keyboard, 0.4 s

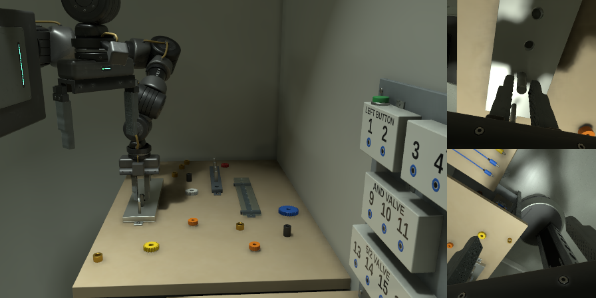R -198 161 671, 0 100 0, -64 0 -77, 110. L -240 465 1159, 0 100 0, 100 0 6, 21. Base. Camera 517, 0 27 96, 100 0 0

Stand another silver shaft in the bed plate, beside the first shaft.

L> r9 z5
